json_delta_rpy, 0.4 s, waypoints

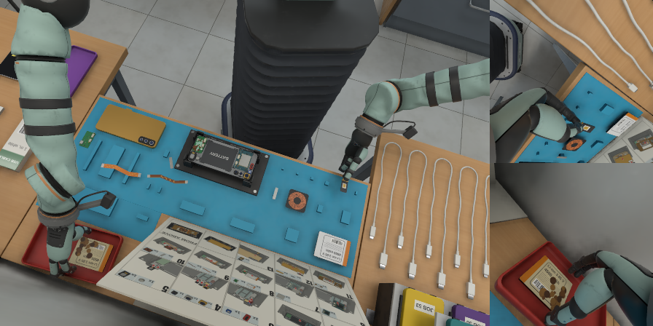R 559 -535 25, 1 -2 -100, 94 -33 2, 66, tips 13 -2 105, 18 75 106, 4 79 105. L 431 64 40, 86 -51 -6, 9 4 99, 0, tips 14 -35 104, 15 -44 105, 5 -38 52. Base. Camera 647 -244 724, -36 10 -93, 7 99 8

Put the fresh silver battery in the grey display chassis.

{"right": {"position": {"x": -12.3, "y": 9.1, "z": 38.4}, "rotation": {"roll": 0.1, "pitch": 0.0, "yaw": 0.0}, "grip": 0.72, "thumb": {"thumb_x": -0.5, "thumb_y": 8.3, "thumb_z": 0.2}, "index": {"index_x": -0.2, "index_y": -3.2, "index_z": 0.0}, "middle": {"middle_x": 0.0, "middle_y": -3.4, "middle_z": 0.2}}, "left": {"position": {"x": -0.5, "y": 0.0, "z": 0.6}, "rotation": {"roll": -0.2, "pitch": 0.3, "yaw": 0.0}, "thumb": {"thumb_x": 1.5, "thumb_y": -8.0, "thumb_z": -2.8}, "index": {"index_x": 1.1, "index_y": 9.8, "index_z": -3.9}, "middle": {"middle_x": 0.0, "middle_y": 0.0, "middle_z": -0.1}}}
